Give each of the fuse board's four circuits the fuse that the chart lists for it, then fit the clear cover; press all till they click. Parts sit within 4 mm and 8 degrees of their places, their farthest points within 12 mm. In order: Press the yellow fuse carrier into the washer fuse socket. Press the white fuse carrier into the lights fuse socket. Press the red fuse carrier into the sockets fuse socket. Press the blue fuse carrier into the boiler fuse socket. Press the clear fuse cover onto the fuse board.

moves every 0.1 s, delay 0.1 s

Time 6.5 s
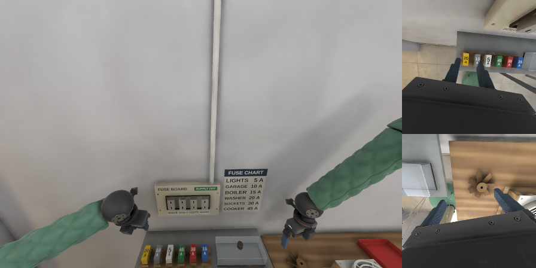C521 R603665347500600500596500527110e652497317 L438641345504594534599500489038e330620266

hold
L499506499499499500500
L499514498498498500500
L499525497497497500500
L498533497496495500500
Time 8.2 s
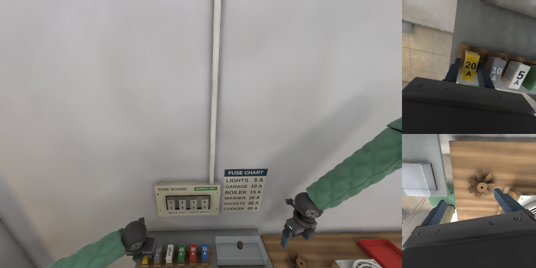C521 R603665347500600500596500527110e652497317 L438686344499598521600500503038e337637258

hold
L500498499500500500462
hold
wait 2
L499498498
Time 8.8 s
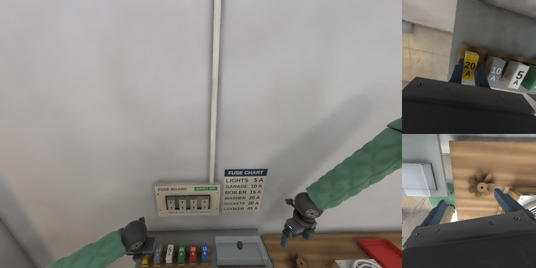C521 R603665347500600500596500527110e652497317 L438686344499598521600500503024e337637258

L499493499
L499485499501500500500
L499477499503500500500e497492505
L499474499507500500500e495491502
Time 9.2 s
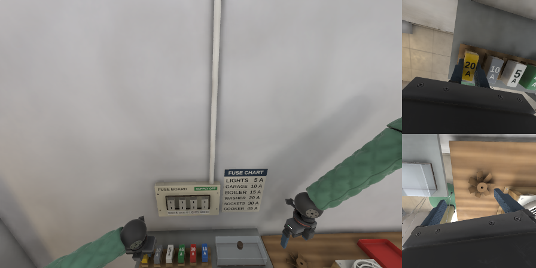C521 R603665347500600500596500527110e652497317 L438682344499598522600500503024e336635259

L500474500512500500500e494493497
L501476501516500500500
L505477500519500500500
L512478500520500501500
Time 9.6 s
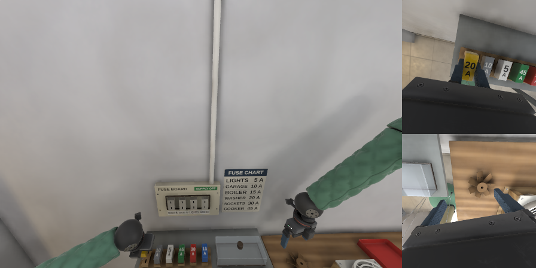C521 R603665347500600500596500527110e652497317 L438672345499592539600500503024e333633255

L522478501520500501500
L532479502520500500500
L541479502520500500500e525524517
L549480501520500500500e533528524
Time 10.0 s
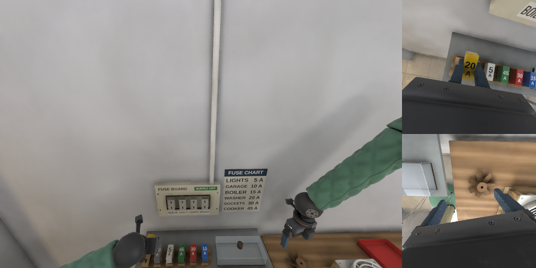C521 R603665347500600500596500527110e652497317 L449663346498578563600500503024e340640258

L553479501520500500500e539530527
L553480501520500500500e543530527
L552479500520500501500e545527527
L552479500520500501500e546525527
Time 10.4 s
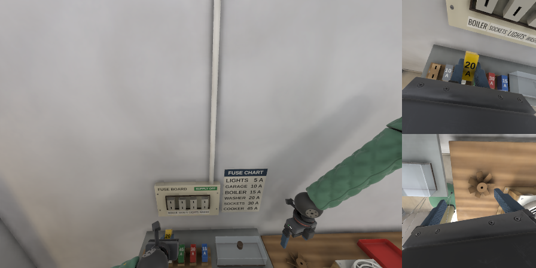C521 R603665347500600500596500527110e651497317 L470656347497557582600500503024e356653269

L552479500520500500500e547523527
L550479500519500500500e546519525
L545479500519500500500e541513523
L538479500520501501500e534508520
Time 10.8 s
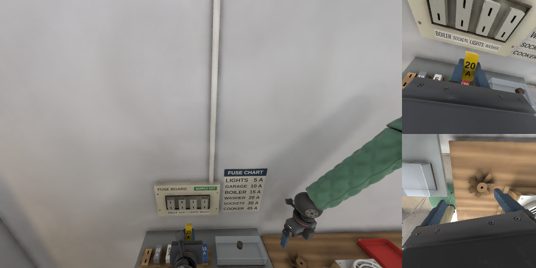C521 R602665347500600500596500527110e651497317 L492647348497532595600500504024e375661279

L529480501520501501500e524504517
R499498498 L520480502520500500500e517500515
L511481504519500500500e508495512
L506482503518501500500e502494510
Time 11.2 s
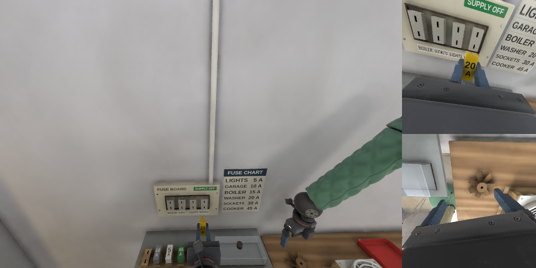C521 R602665347500600500596500527110e651497317 L503639349497504600600500503024e382662285

L501485503515500500500e499493508
L499488502513500500500
L499490502510500501500
L499493500507500501500
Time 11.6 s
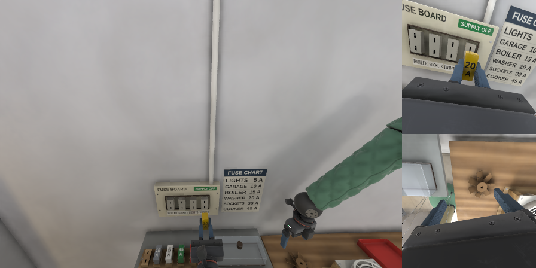C521 R602665347500600500596500527110e651497317 L504634351497483599600500503024e382660287

L500496499503500500500
L499498499
L499498499
hold
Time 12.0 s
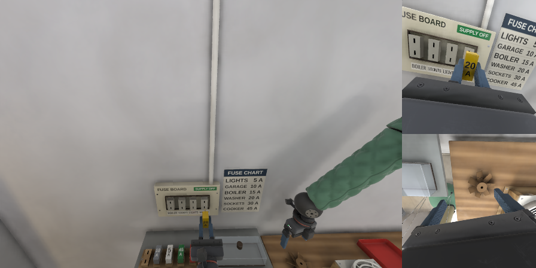C521 R602665347500600500596500527110e651497317 L504633351497479598600500503024e381660287

hold
L499499504
L499498511
L499498515e502494510
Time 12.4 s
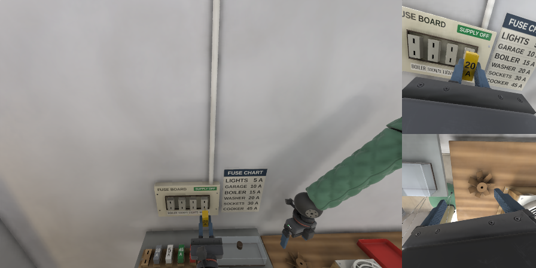C521 R602665347500600500596500527110e651497317 L504633354497479598600500503024e382659288

L499499516e501493510
L498499515e501494508
L498498512e502495506
L499498510e502496506
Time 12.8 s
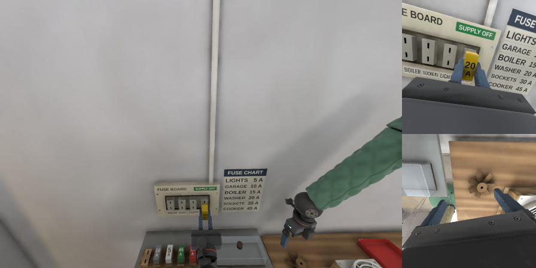C521 R602665347500600500596500527110e651497317 L504633360497479598600500503024e381657290

L499498508e502496505
L499499508e502497505
L499498509e502496505
L499498510e503496506
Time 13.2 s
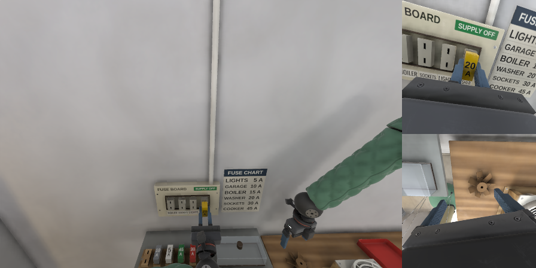C521 R602665347500600500596500527110e651497317 L504633364497479598600500503024e382656292

L499498510
L499498512
L499498513
L499498511
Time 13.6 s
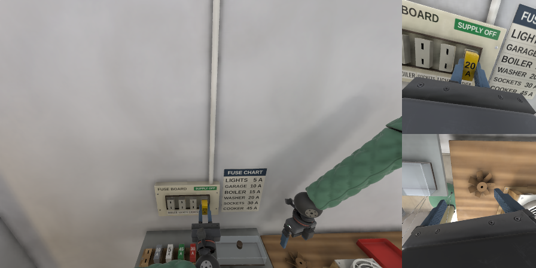C521 R602665348500600500596500527110e651497318 L504633366497479598600500503024e382656294

L499498510
L499498506
L499498502
L499498499
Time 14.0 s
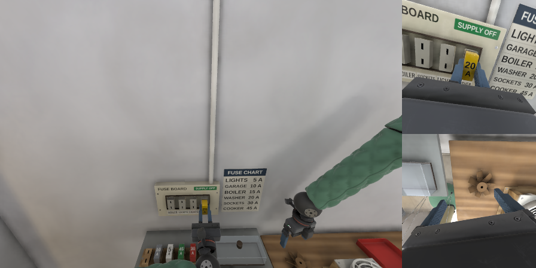C521 R602665348500600500596500527110e651498318 L504633366497479598600500503024e382656293

L499498497e501498503
hold
hold
hold
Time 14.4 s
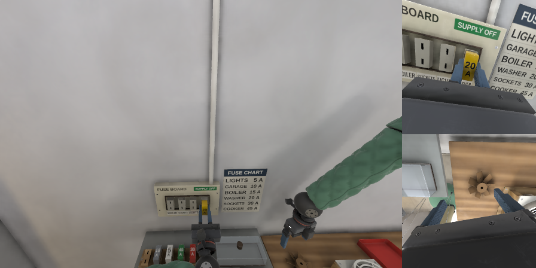C521 R602665347500600500596500527110e651497316 L504633365497479598600500503024e381655292

hold
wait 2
L499498498500500500514
L499498499
hold
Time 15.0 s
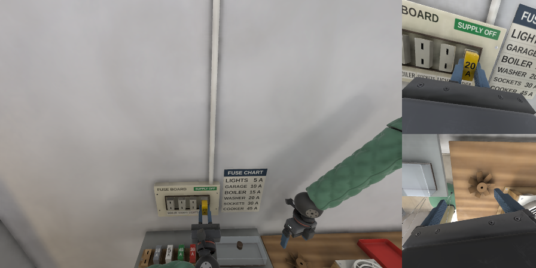C521 R602665347500600500596500527110e651497316 L504633365497479598600500503032e381655292

hold
L500500495498500500500
L500501491495500500500
L500502486492500500500
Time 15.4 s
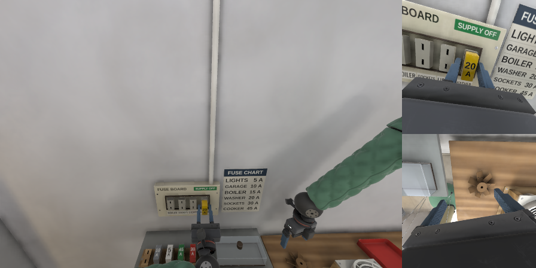C521 R602665347500600500596500527110e651497317 L504633364497481598600500503038e382656292

L499503482489500499500e503505495
L497505478486500499500e503506494
L494508477484499500500e501507492
L489512480482500500500e497507490
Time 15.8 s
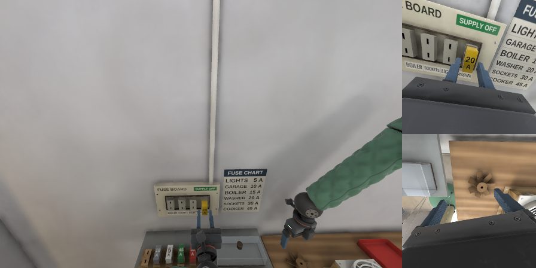C521 R602665347500600500596500527110e651497317 L503635357497499600600500503038e382659288

L483515485481500499500e491504489
L477518491480500499500e486501488
L475519494481500499500e484498487
L474520495481500500500e482496487
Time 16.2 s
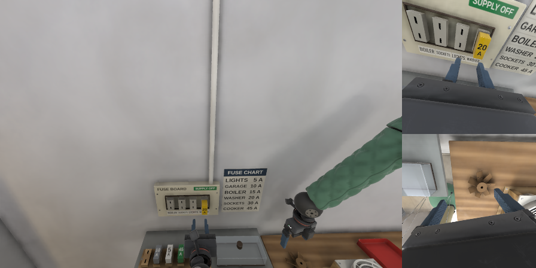C521 R602665347500600500596500527110e651497317 L496642352497526596600500503038e376660282

L474519494481500500500e483496489
L474519494481500500500e483495490
L474519493481499499500e483494490
L473519493480499499500
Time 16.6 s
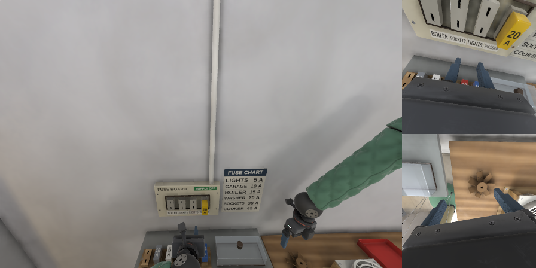C521 R602665347500600500596500527110e651497317 L486651350497551586600500503038e368658277

L473519493480500499500
L474519493481500500500
L473519492481500500500
L474519492480500499500e485492493
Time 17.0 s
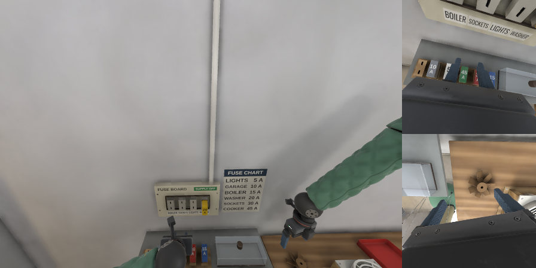C521 R602665347500600500596500527110e651497317 L475660347498573568600500503038e361656271

L476518493481500499500e487491496
L480520495481500500500
L484524496481500500500
L491526497481500499500
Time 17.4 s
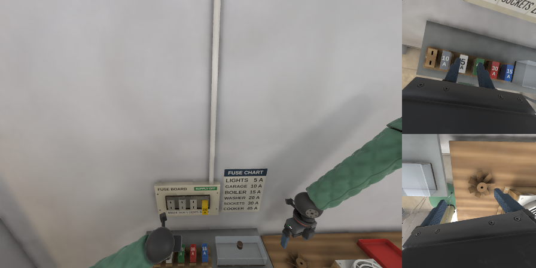C521 R603665347500600500596500527110e651497317 L466668345498589545600500503038e357654269

L496527498482500499500
L498527500486500500500
L499526499491500500500
L499522498496500500500
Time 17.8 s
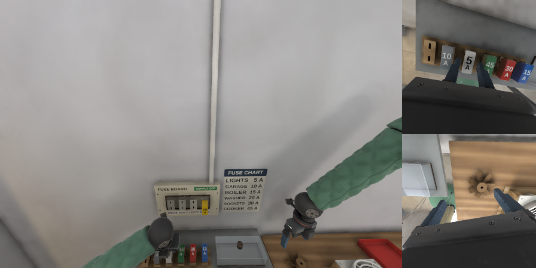C521 R603665347500600500596500527110e651497317 L464680345499597523600500503038e359656269

L499516498
L499507499500500500500
hold
hold
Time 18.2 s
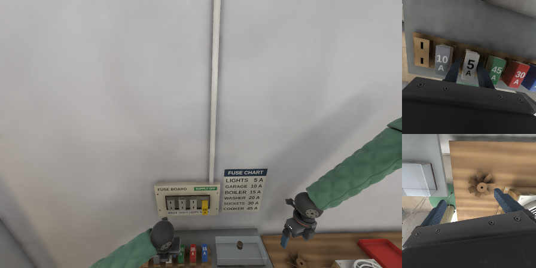C521 R602665347500600500596500527110e651497317 L464686345499598521600500503038e360657267

hold
hold
hold
L500498499
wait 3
L499499499500500500462
hold
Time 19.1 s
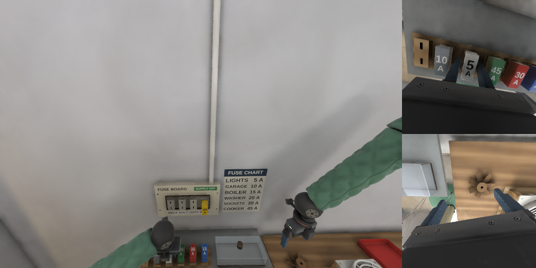C521 R602665347500600500596500527110e651497317 L464686345499598521600500503038e360657268

hold
hold
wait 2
L500495499e501496506
L500489499
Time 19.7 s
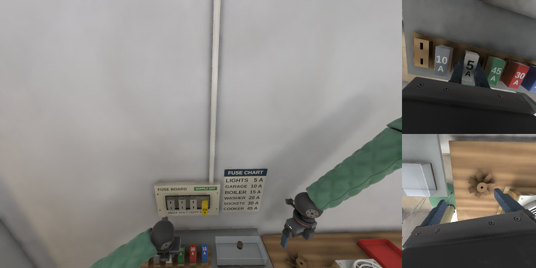C521 R602665347500600500596500527110e651497317 L464686345499598521600500503024e360657268

L499481499502500500500
L499475499505500500500
L499472500509500500500
L499475500514500501500
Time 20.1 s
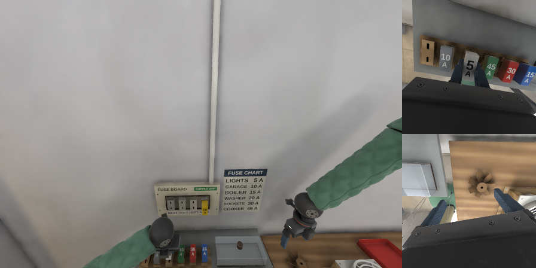C521 R602665347500600500596500527110e651497317 L464677345499596527600500503024e359655269

L501477500518500501500
L503478500519500500500
L507477501520500500500
L511478502520500500500e501501502
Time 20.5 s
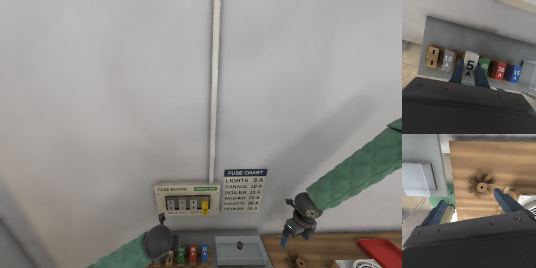C521 R603665347500600500596500527110e651497317 L466668346498586552600500503024e357654267

L515479503520500500500e505503505
L518480503520500501500e510505506
L520480502520500501500e513507506
L522479502520500500500e515508507
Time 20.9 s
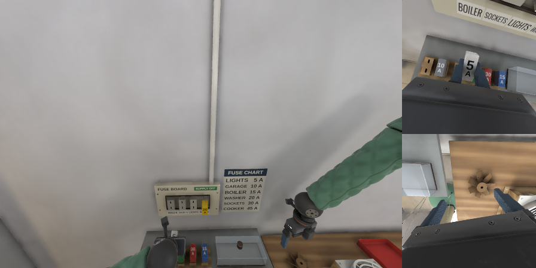C521 R603665347500600500596500527110e651497317 L473660348497568574600500503024e360656269

L521479502520500500500e515509507
L521479501519500500500e516508508
L521479501520500501500e516507508
L521479501520500501500e516507509
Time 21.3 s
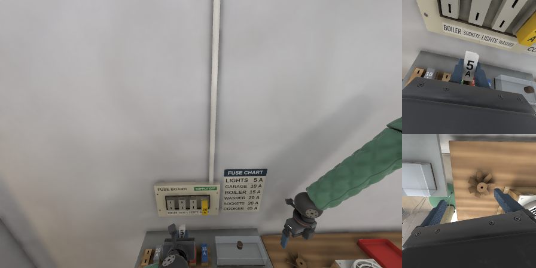C521 R602665347500600500596500527110e651497317 L482651349497545589600500504024e366660272

L519479502520500501500e515506509
L517479502520500500500e512504508
L514479502520500500500e509502508
L510480503520500500500e505500507
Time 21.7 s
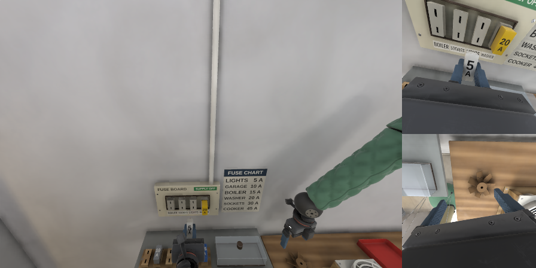C521 R602665347500600500596500527110e651497317 L489643351496517598600500504024e371662275

L506481504519500501500e502498506
L503481505519500501500e500496506
L500484504517500500500e498496505
L499486503514501500500
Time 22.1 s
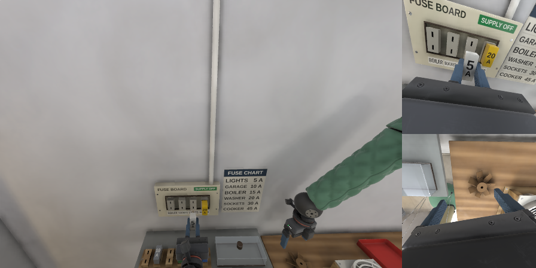C521 R602665347500600500596500527110e651497317 L491636353496491600600500504024e371661276

L499489502511501500500
L499492501508500500500
L500495500505500500500
hold
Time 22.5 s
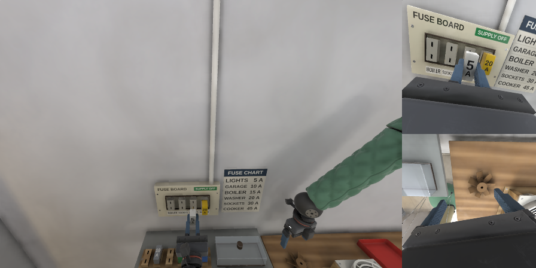C521 R602665347500600500596500527110e651497317 L491633354497479598600500503024e371660277

hold
hold
L498499505499499500500
L498499511e502495509
L498498514
